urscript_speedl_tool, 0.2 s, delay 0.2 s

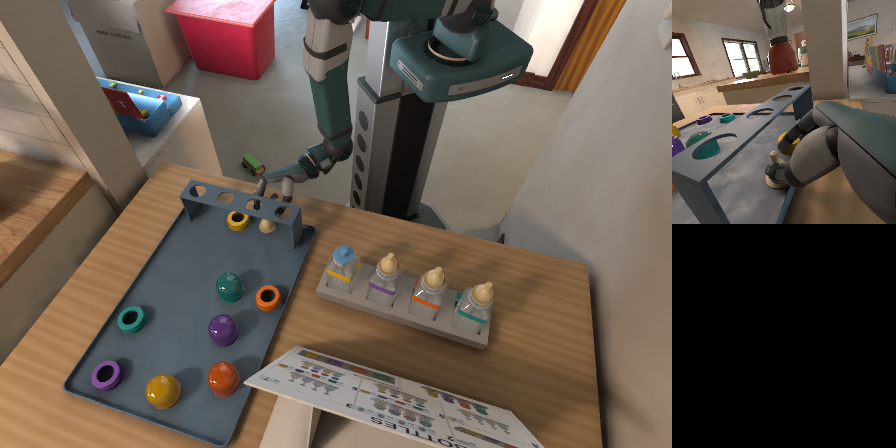R -152 767 605, -28 55 -78, -96 -17 23, 12, tips 15 28 124, 15 66 125, 7 43 74. Base. Camera 812, 1 80 60, 100 -2 0

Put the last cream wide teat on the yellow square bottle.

speedl(in_tool([0.000, 0.000, 0.000, 0.00, 0.00, 0.00]), a=5)
rq_move(248)
set_thumb([0.000, 0.008, 0.000])
set_index([0.005, -0.017, 0.001])
set_middle([0.000, 0.000, 0.000])
set_base([0.000, 0.000, 0.00])
